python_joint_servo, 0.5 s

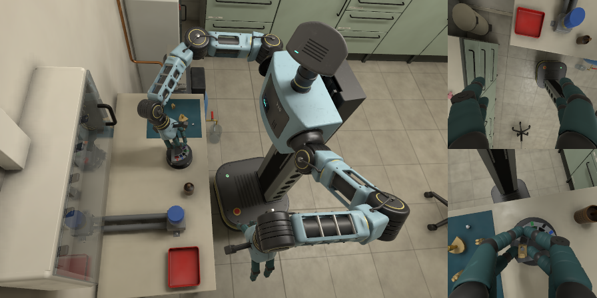R joints 95 17 -107 71 -55 85 158, 451 -31 85, -42 16 -89, 33 94 2, 0, tips 19 -5 131, 19 8 131, -19 14 131, -19 -14 131. L joints 21 124 -4 100 -55 102 -83, 342 456 339, 0 0 -100, 0 -100 0, 112, tips 19 66 131, 19 -66 131, -19 -66 131, -19 66 131. Torso joints 728. Base. Camera 536 536 1133, -21 -42 -88, -96 24 12
right.servo_j([1.655, 0.291, -1.866, 1.247, -0.956, 1.486, 2.753])
right.gripper.move(0.000)
right.move_thumb(0.019, -0.005, 0.131)
right.move_index(0.019, 0.008, 0.131)
right.move_middle(-0.019, 0.014, 0.131)
right.move_ring(-0.019, -0.014, 0.131)
left.servo_j([0.362, 2.156, -0.069, 1.753, -0.959, 1.772, -1.454])
left.gripper.move(0.112)
left.move_thumb(0.019, 0.066, 0.131)
left.move_index(0.019, -0.066, 0.131)
left.move_middle(-0.019, -0.066, 0.131)
left.move_ring(-0.019, 0.066, 0.131)
torso.move(0.728)
base.move(0.000, 0.000, 0.000)

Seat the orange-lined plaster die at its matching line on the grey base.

right.servo_j([1.650, 0.289, -1.868, 1.244, -0.959, 1.482, 2.751])
right.gripper.move(0.010)
right.move_thumb(0.019, -0.016, 0.131)
right.move_index(0.019, 0.016, 0.131)
right.move_middle(-0.019, 0.017, 0.131)
right.move_ring(-0.019, -0.017, 0.131)
